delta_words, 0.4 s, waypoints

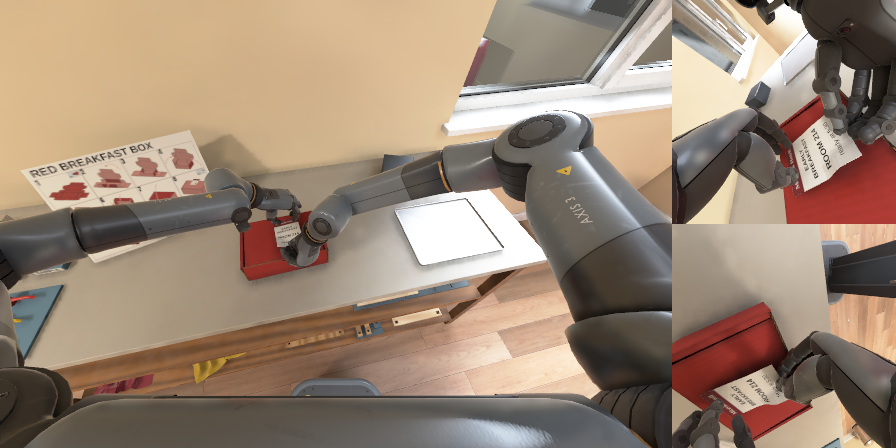R -125 565 367, -71 48 52, 13 81 -57, 0, tips 17 45 121, 24 56 124, 6 56 124, -13 52 121. L -153 555 455, -3 98 18, -90 6 -44, 30, tips 17 -24 124, 26 -70 125, 6 -71 125, -15 -70 121. Base. Head 0 52. Camera 669, 0 79 62, 100 0 0

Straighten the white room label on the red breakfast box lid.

R near 1 cw 2t503507498i499493497m500497499r500500500 L down 13 close 1t500500500i500500500m500501500r500501500 B500500500
